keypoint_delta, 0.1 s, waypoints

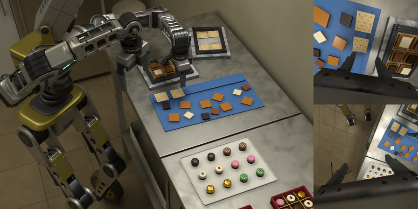R -116 1014 1197, 0 100 0, 59 0 81, 110. L 42 1260 1468, 0 100 2, -27 -2 96, 58. Base. Camera 1329, -3 69 72, 100 4 0

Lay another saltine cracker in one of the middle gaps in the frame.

R500500501 L488518476497502500502499492 B500500500
